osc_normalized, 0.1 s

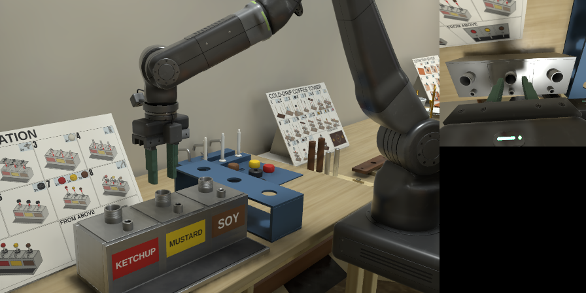R 408 412 179, 0 0 -100, -1 -100 0, 39. Base. Camera -300 997 503, 66 -70 -28, -73 -69 1

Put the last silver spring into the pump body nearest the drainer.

[0.110, -0.088, 0.047, 0.000, 0.000, 0.000, 0.29, 0.000, 0.000, 0.000]
